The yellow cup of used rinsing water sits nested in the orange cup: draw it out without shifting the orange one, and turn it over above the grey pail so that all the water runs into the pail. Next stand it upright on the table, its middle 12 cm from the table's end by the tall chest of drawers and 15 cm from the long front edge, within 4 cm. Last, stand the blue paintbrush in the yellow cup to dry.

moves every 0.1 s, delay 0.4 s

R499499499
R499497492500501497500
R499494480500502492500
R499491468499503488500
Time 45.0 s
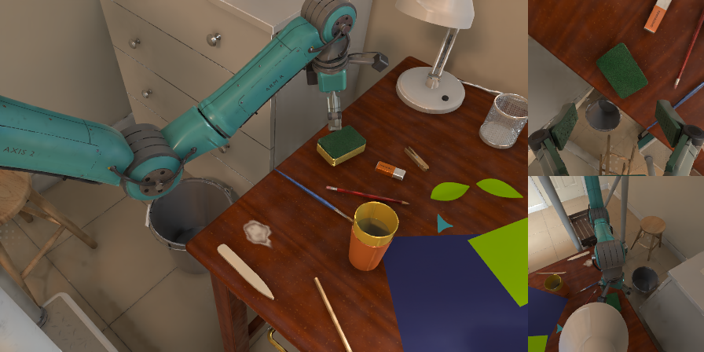C551 R537667434515598509500509400096

R499490459498504485500
R498488452498506483500
R496487449497506482500
R495487447496506481500
R494488446496507481500
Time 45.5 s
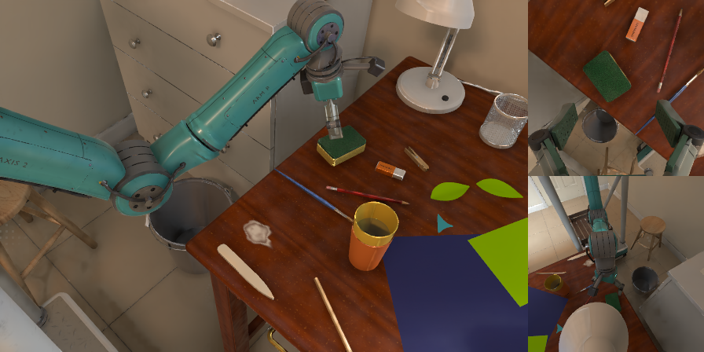C551 R536665424529596507498508400096

R494489446495508482500
R495490446494508484500
R497493448495507485500
R499495450495507487500
R500497456495506489500
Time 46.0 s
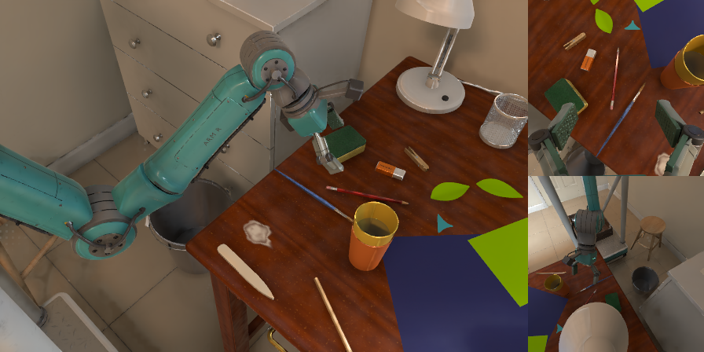C551 R534658396559580497488505401096

R501499464496505492500
R501500476497503495500
hold
hold
hold
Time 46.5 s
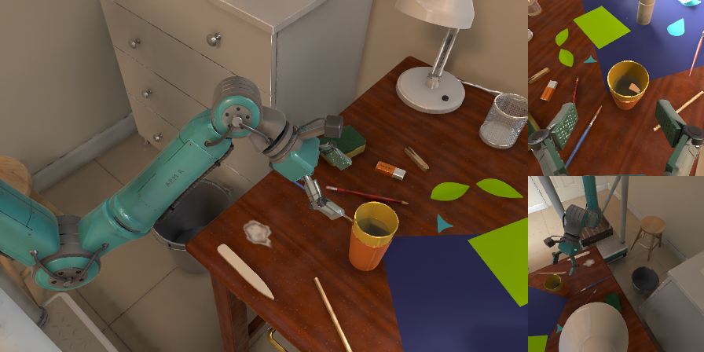C551 R534656370575563483477501403096

hold
hold
R499498499
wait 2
R500500499
R506504498
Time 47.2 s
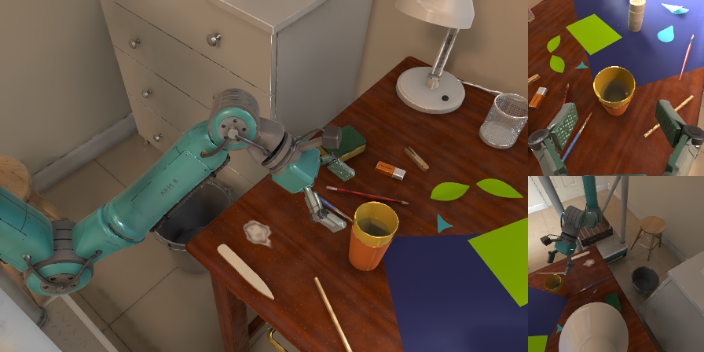C551 R534656366577561480475500403096

R514509497
R521513495
R524516494
R522515495
R518513495
R514510496
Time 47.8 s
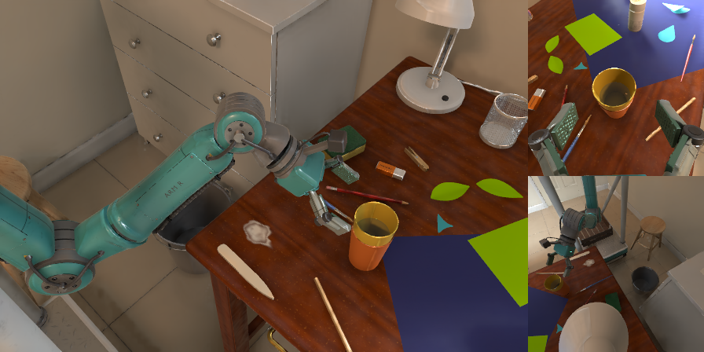C551 R537658365577561480475500403096

R510507497
hold
hold
hold
hold
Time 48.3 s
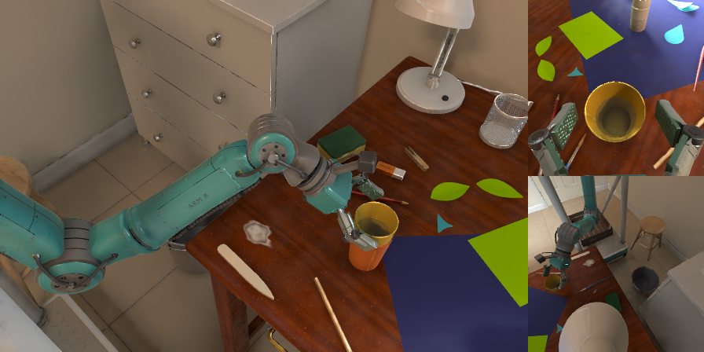C551 R549666363577561480475500403096

R500499500500501500492
R501500500500501500471
hold
hold
hold
hold
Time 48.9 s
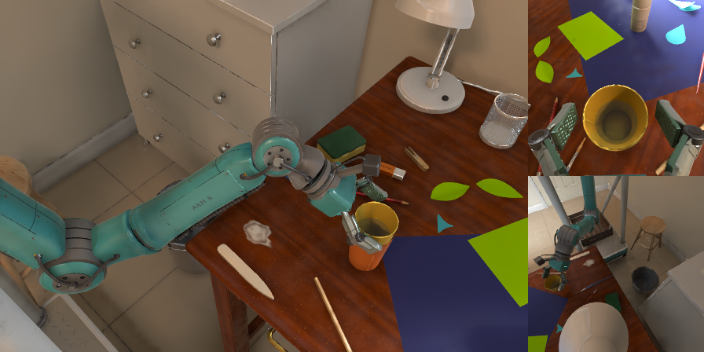C551 R550667362577561480475500403096

hold
R499499500500500500495
R499498500
R499496500
R499495499
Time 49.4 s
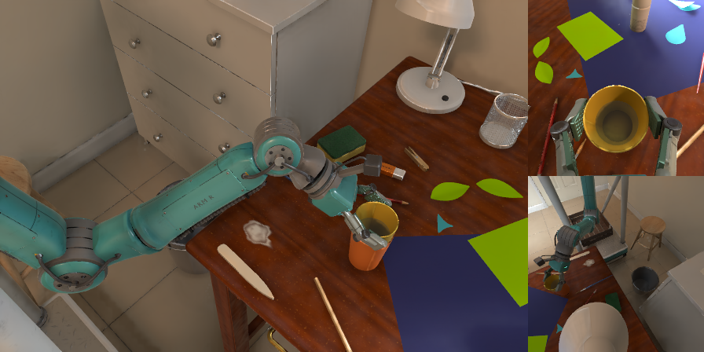C551 R550667362577561480475500403071

R499495499
hold
hold
hold
hold
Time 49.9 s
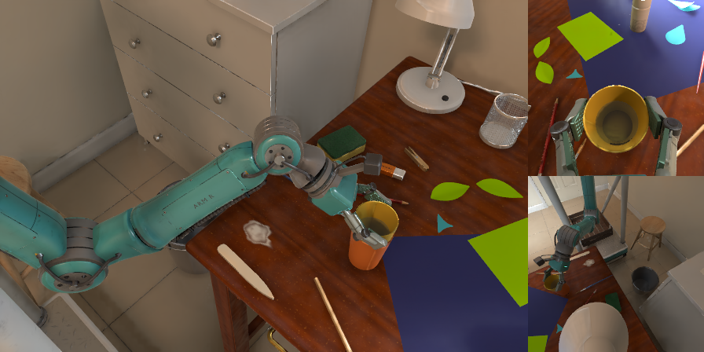C551 R550667362577561480475500403071

hold
hold
hold
hold
hold
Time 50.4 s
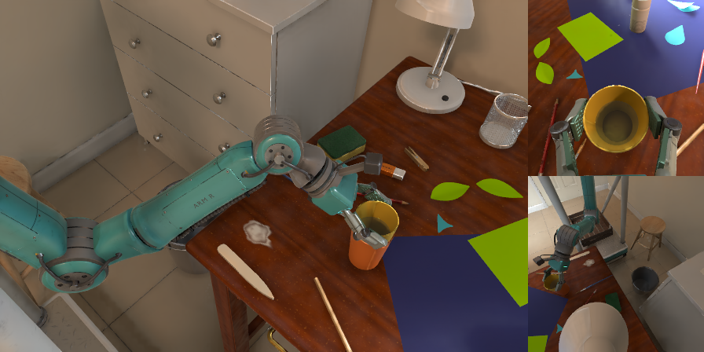C551 R550666362577561480475500403071

hold
hold
hold
hold
hold
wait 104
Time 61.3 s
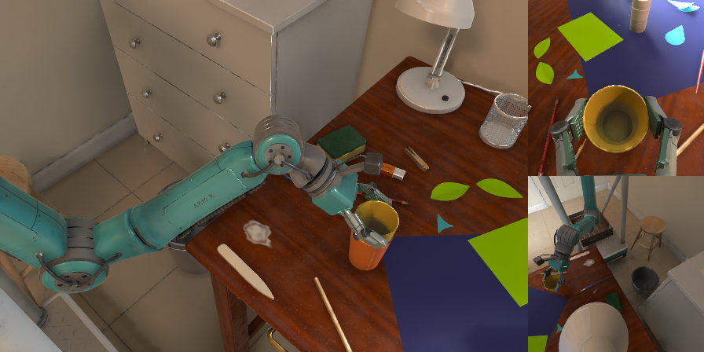C551 R550666362577561480475500403071

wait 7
R499497500
R499496500
R499495500
R499495500
hold
hold
hold
hold
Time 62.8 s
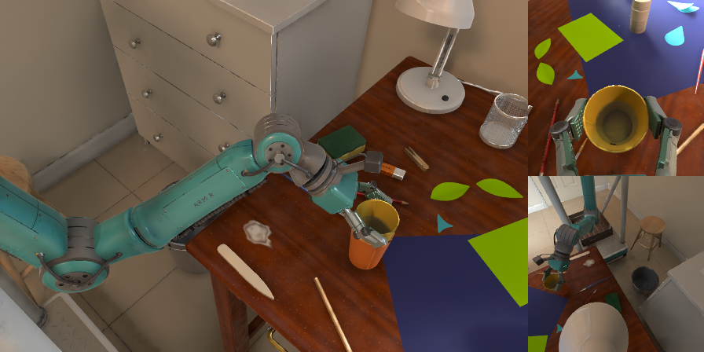C551 R550666362577561480475500403071

R499498499
hold
hold
hold
hold
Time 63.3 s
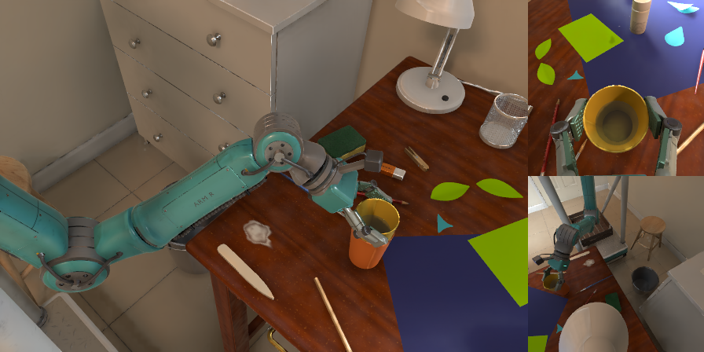C551 R550665363577561480475500403071

hold
hold
hold
hold
hold
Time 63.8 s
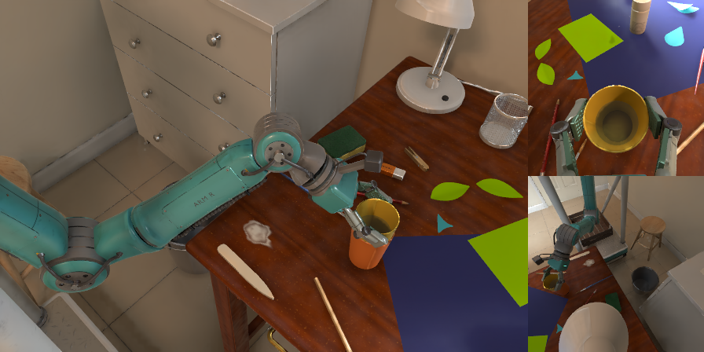C551 R550665362577561480475500403071

hold
hold
hold
hold
hold
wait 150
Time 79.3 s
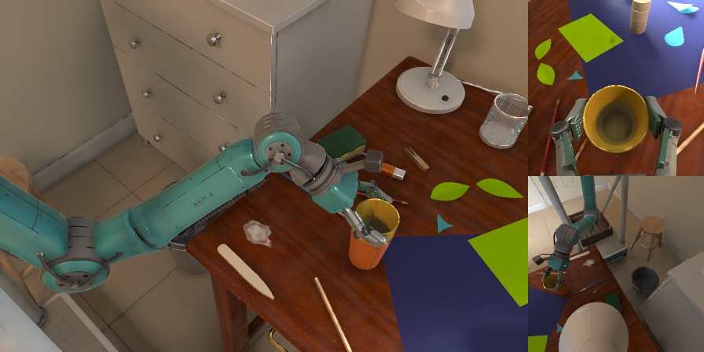C551 R550665362577561480475500403071

hold
hold
hold
hold
hold
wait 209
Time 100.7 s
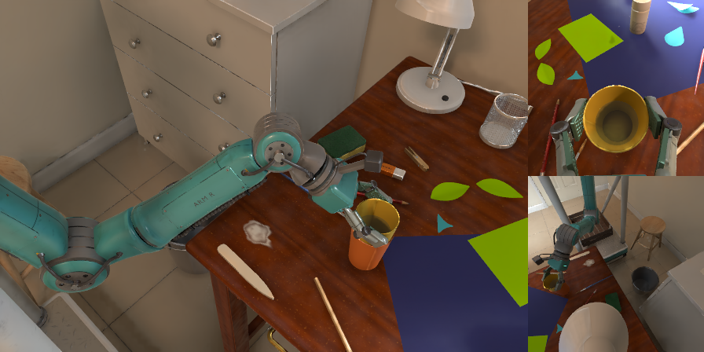C551 R550665362577561480475500403071

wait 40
R499497500
R499496500
R499495500
R499496499
R499497499
hold
hold
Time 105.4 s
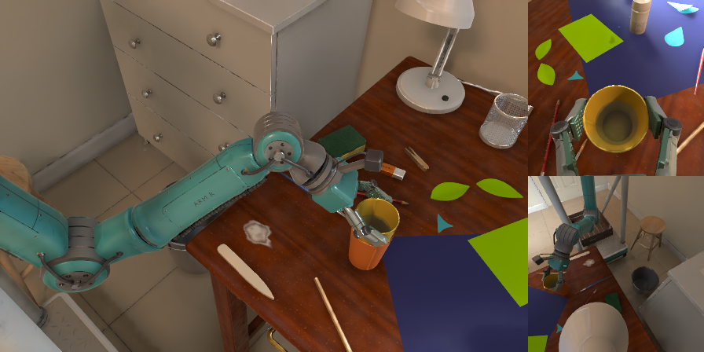C551 R550665362577561480475500403071

hold
hold
hold
hold
hold
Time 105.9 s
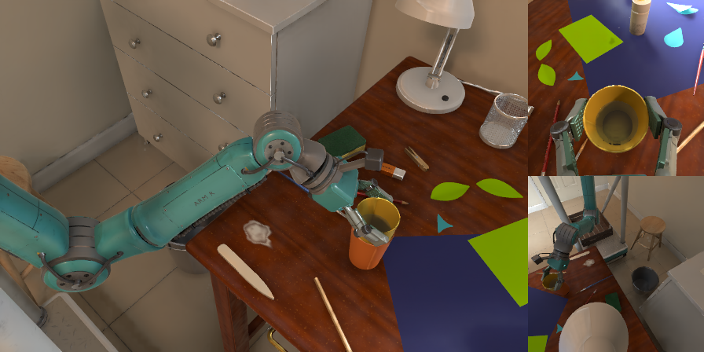C551 R550664362577561480475500403071

hold
hold
hold
hold
hold
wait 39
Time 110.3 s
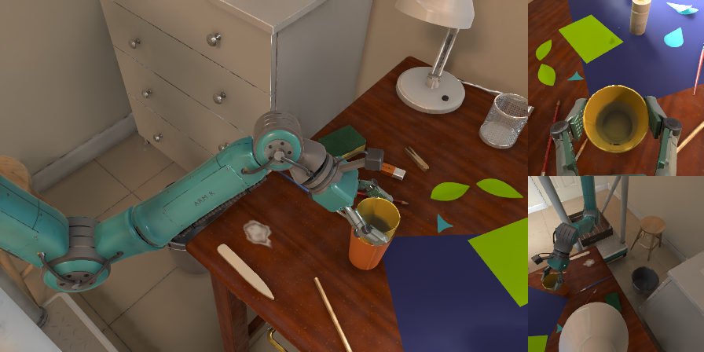C551 R550664362577561480475500403071

hold
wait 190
R499496500
R499495500
R499495500
R500496499
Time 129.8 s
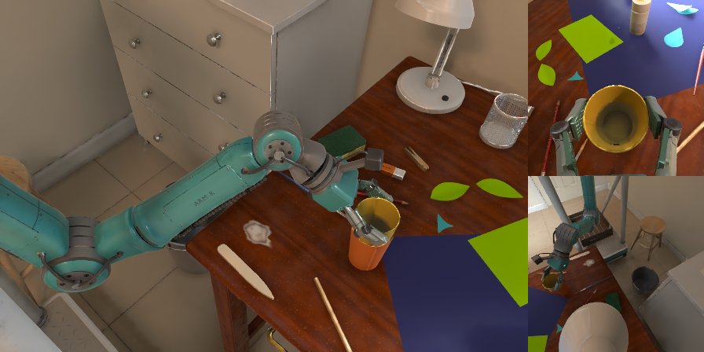C551 R550664362577561480475500403071

R500496499
hold
R498498500
hold
hold
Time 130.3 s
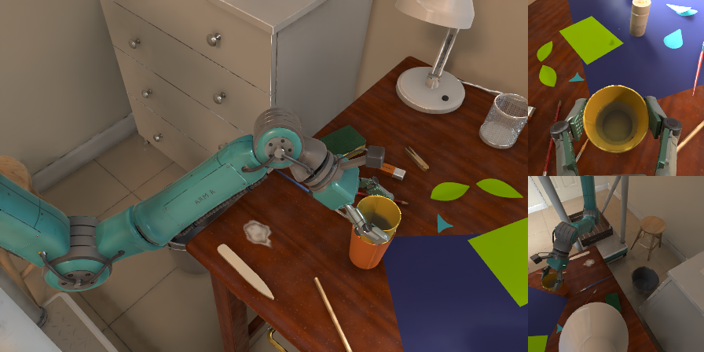C551 R550663362577561480475500403071

hold
hold
hold
hold
hold
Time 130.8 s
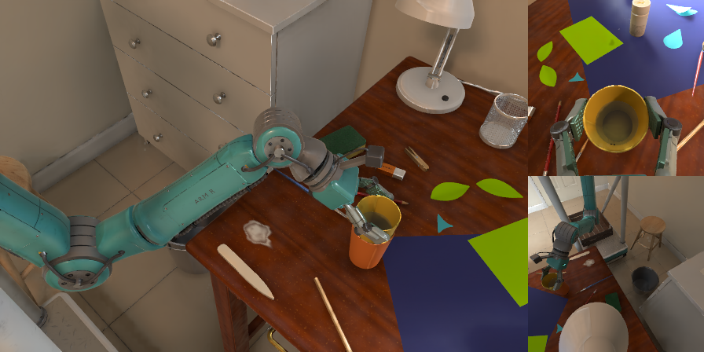C551 R550663362577561480475500403071

hold
hold
hold
hold
hold
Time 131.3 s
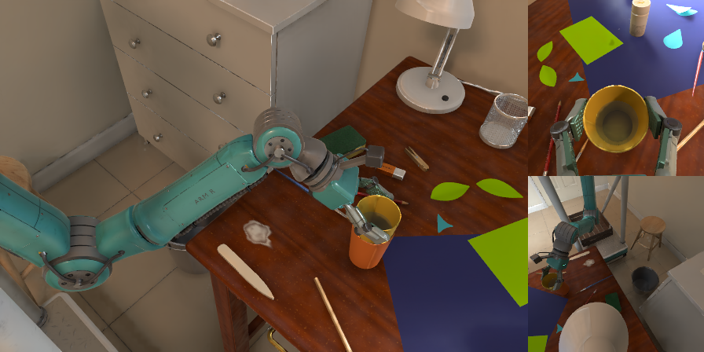C551 R550663362577561480475500403071

hold
hold
hold
hold
hold
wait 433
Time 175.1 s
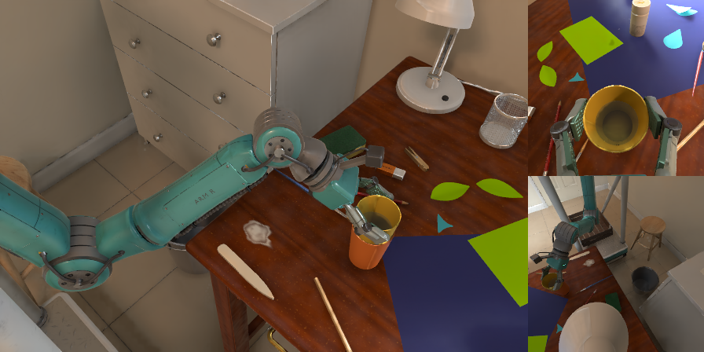C551 R550663362577561480475500403071

hold
hold
hold
hold
hold
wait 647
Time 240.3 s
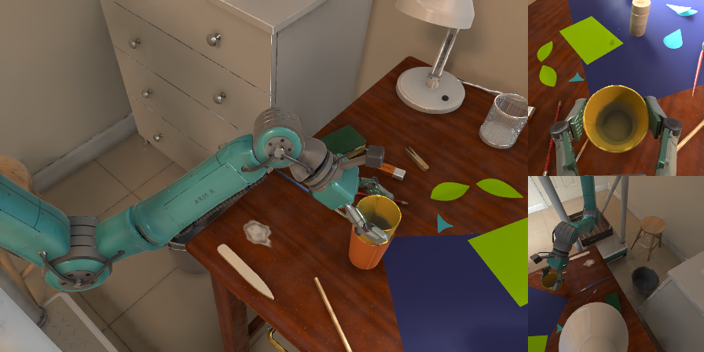C551 R550663362577561480475500403071

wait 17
R499490500
R499481500
R499473500
R499470500
R498467501500499500500
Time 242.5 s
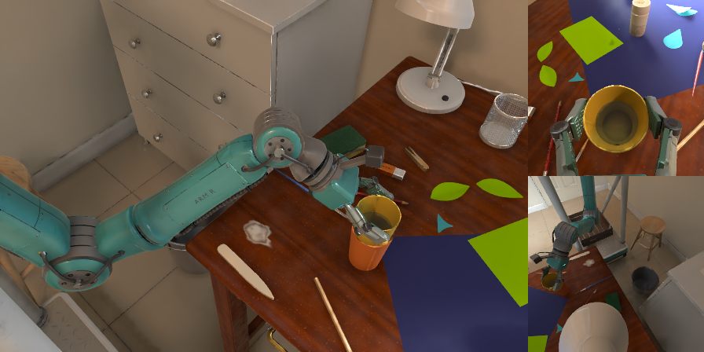C551 R550662362577561480475500403071

R495467503
R490471509500498499500
R483478517500496499500
R474487526500493500500
R467494533500491500500
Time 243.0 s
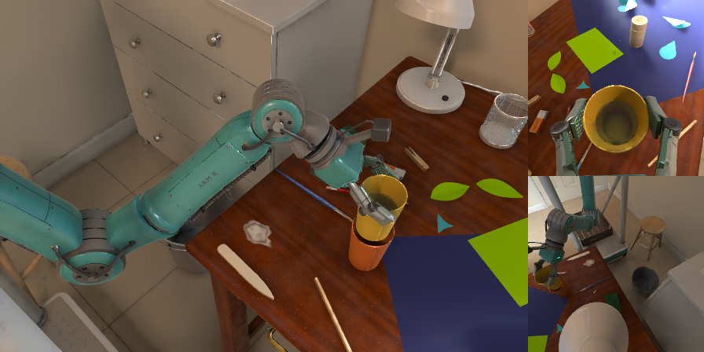C551 R550648363577561480475500403071

R461500538500490500500
R458503542500490500500
R457504544500489500500
R456505544501489500500
R456505544501489501500
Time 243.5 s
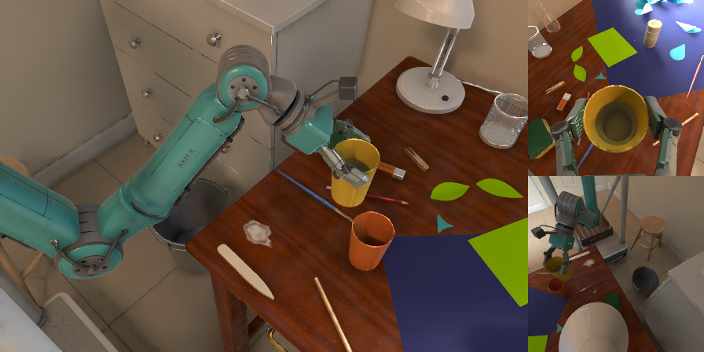C551 R537640376579560489487500401071

R456505544500489501500
R457505544500488500500
R457506544500488500500
R457509543500489500500
R458514542501489500500
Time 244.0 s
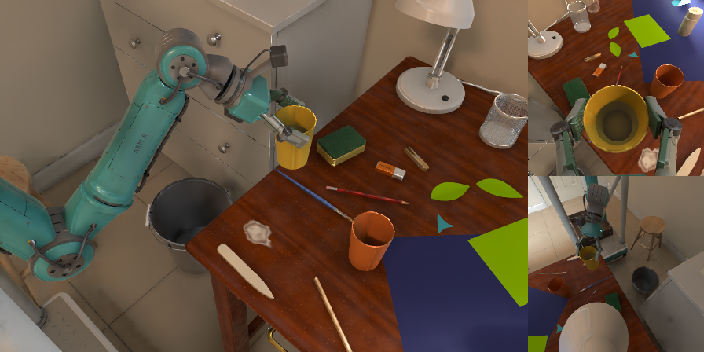C551 R514643400579561505506500400071

R459520541501489500500
R460525541500489500500
R461530540500489501500
R461533538500489501500
R461534538501488500500
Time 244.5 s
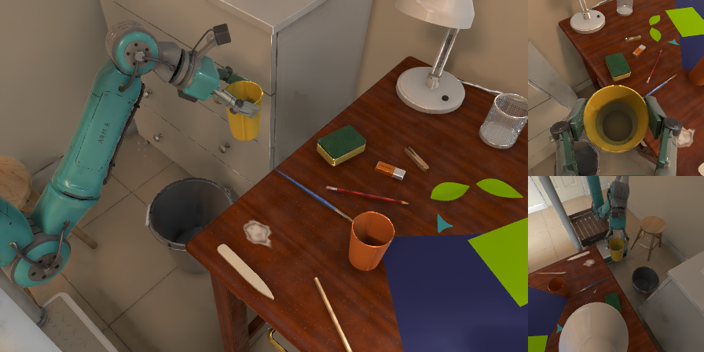C551 R491649423577560521527500404071

R461535538501488500500
R461535538500489501500
R461534539500489501500
R461535538500489500500
R462536537500489500500
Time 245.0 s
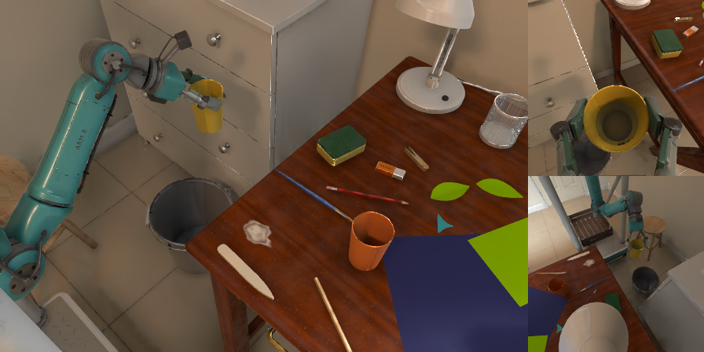C551 R470666445571560536545500411071

R464537536501490501500
R467540533501491501500
R471545528500492500500
R475549523500494500500
R480554518
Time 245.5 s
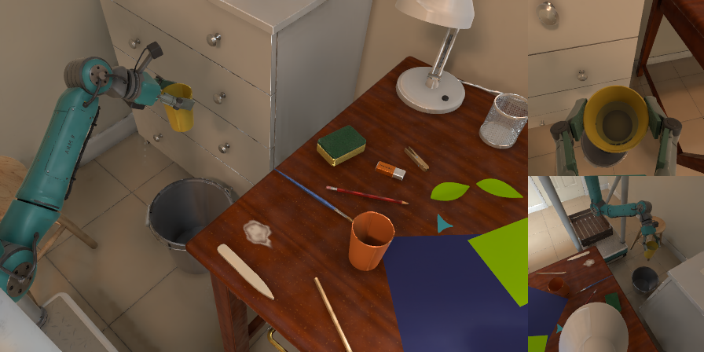C551 R449685465563561548561499421071

R485558514
R487560511500499501500
R488560510
R490557509500501503500
R491553507500503506500
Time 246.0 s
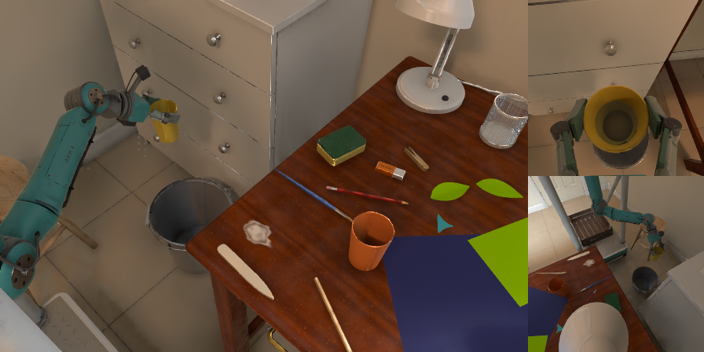C551 R436712479558560554568500427071

R494547506501506509500
R496542504501508511500
R498537503500509513500
R499533502501510515500
R500529502502512515500
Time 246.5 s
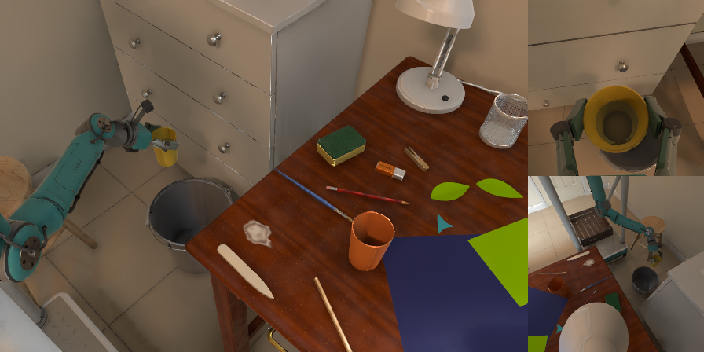C551 R430743484556564553566504425071

R501526502502512514500
R501522502503513514500
R501519502504514513500
R502516502504514512500
R502514503504514511500
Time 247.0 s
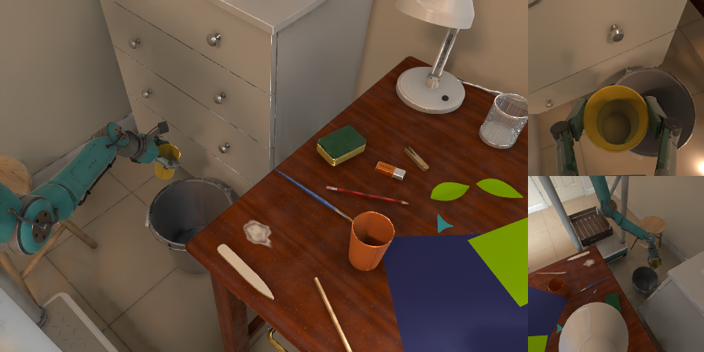C551 R430762487548575545547521414071

R502513503504514510500
R502512502503513509500
R502509501503511508500
R501506501503508506500
R500503500502504504500
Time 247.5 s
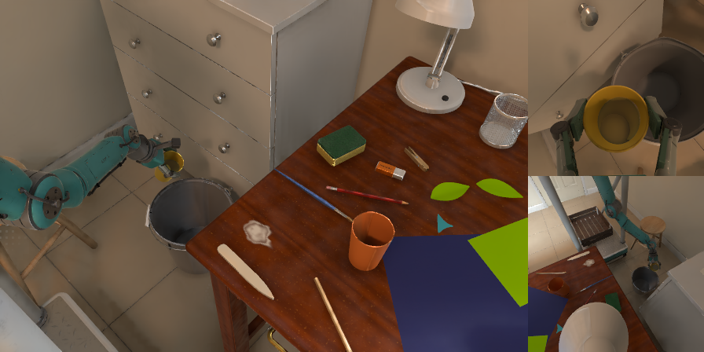C551 R431773488541582539517535408071

hold
R500498500500500500500
hold
hold
hold
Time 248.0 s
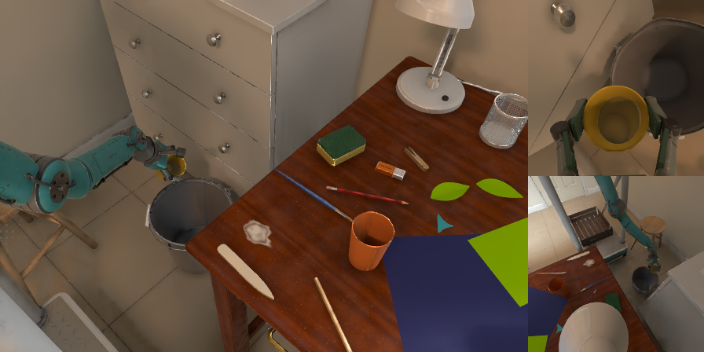C551 R432777489537585536499540408071

hold
hold
hold
R501498499502504502500
R502497500504508504500
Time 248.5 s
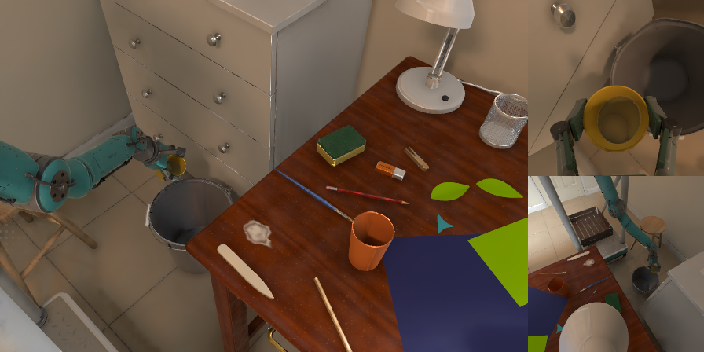C551 R432777489538585536499540408071

R502496500505511505500
R503496500506513505500
R504496500506514506500
R504496501507515506500
R504496501507515506500
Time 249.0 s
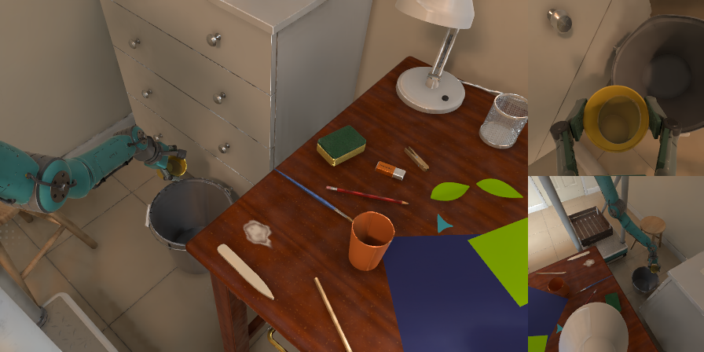C551 R432777489537585536490543410071

R504496500508515506500
R504495499509515506500
R504496498509515505500
R504496498509514504500
R503496499510514504500
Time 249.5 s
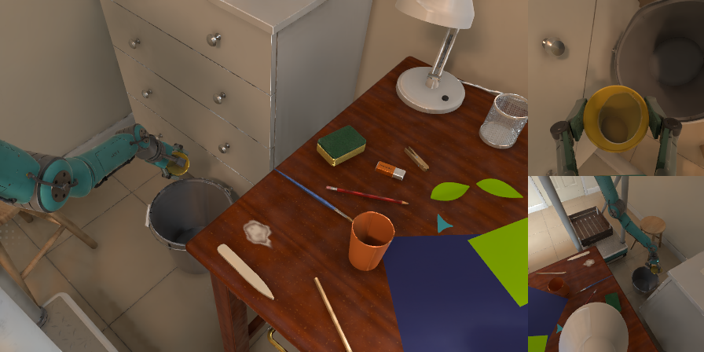C551 R434776490538585536462550423071

R503496499510514504500
R503496498511514503500
R502496497511513503500
R502497496512513503500
R502496497513512502500
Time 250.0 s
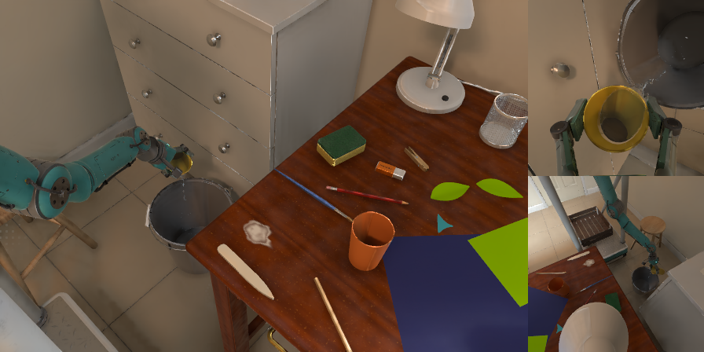C551 R437775489541582540438557446071

R502496497514512501500
R502496496514511500500
R502497495514510500500
R501496495515510500500
R500496494516509499500
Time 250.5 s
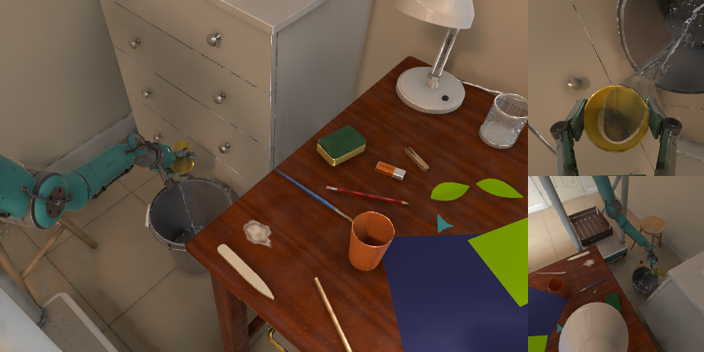C551 R438773488548575547425562477071

R499492494518508498500
R499487495519508498500
R500481494521508497500
R499476493522507496500
R498471493524506495500
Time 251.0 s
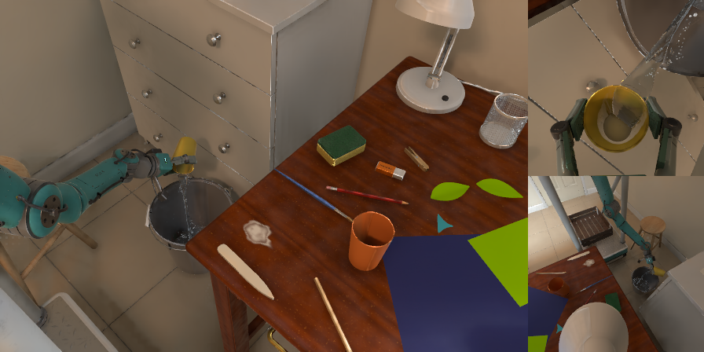C551 R439772486557560556424565508071

R499469493524505494500
R499467493524504494500
R498467493525503493500
R498467494525501493500
R499466495524500493500
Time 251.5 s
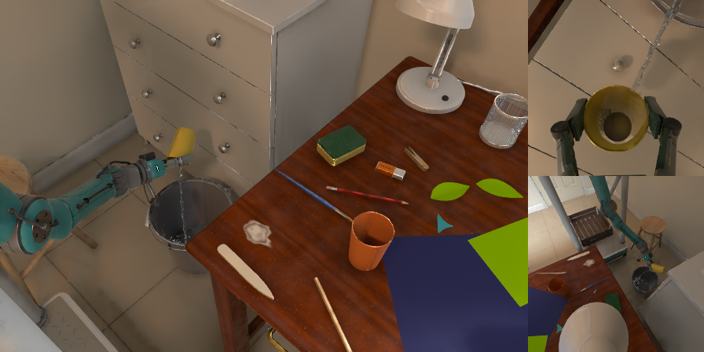C551 R438761483568531566431559543071

R499465494522500494500
R499464494522499494500
R500465495521499494500
R501466496519498495500
R500471496515498496500
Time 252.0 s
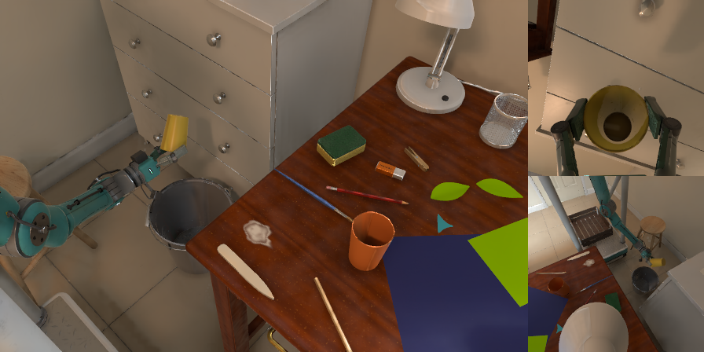C551 R437744480571493570438541567071

R500478496512499497500
R500487498507499498500
hold
R500498499
hold
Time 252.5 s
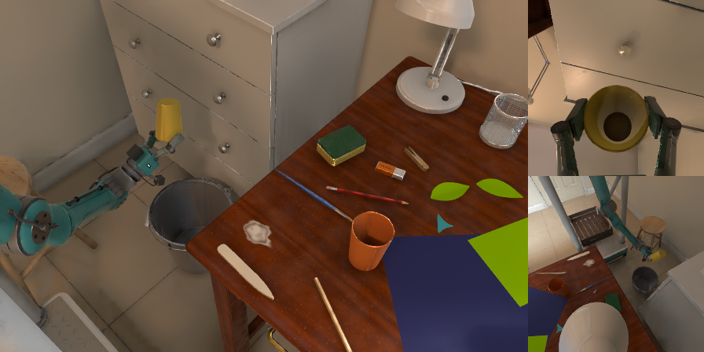C551 R437727478567465565438522576071

hold
hold
hold
hold
hold
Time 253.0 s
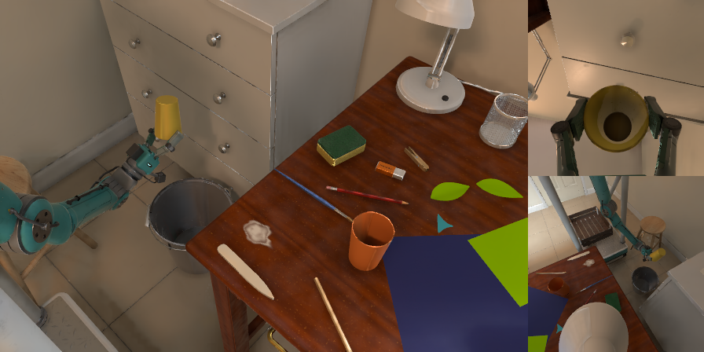C551 R437725477566461564438520576071

hold
hold
hold
hold
R500494499496508497500
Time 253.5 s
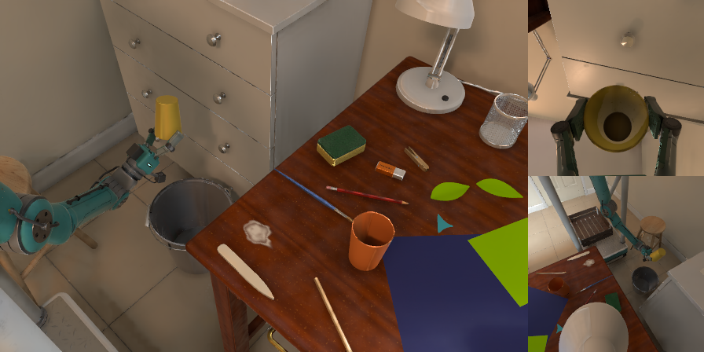C551 R437725477566461564438520576071

R501489499491516494500
R501484499488522492500
R501481497485526491500
R501479497482528492500
R501478497480529494500
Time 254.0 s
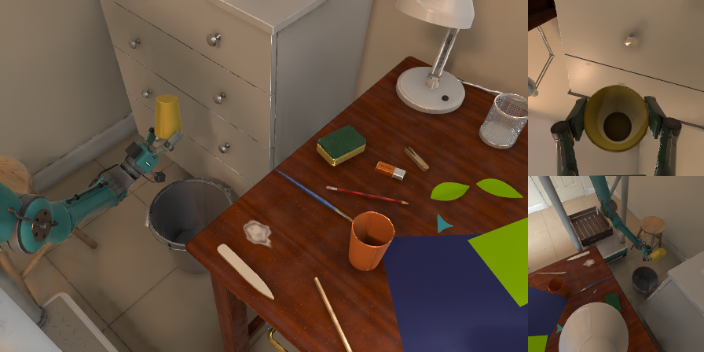C551 R437724477570462560445525580071

R501478496478529496500
R502478496477528499500
R502478495475526502500
R502477495474524505500
R504478494473522508500
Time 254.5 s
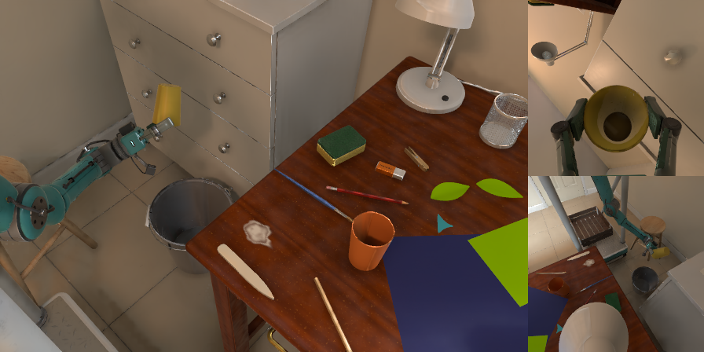C551 R438714476588466533492557581071

R504478493472520511500
R505477491471516513500
R505476490471513515500
R507477488470510517500
R508477487470506519500
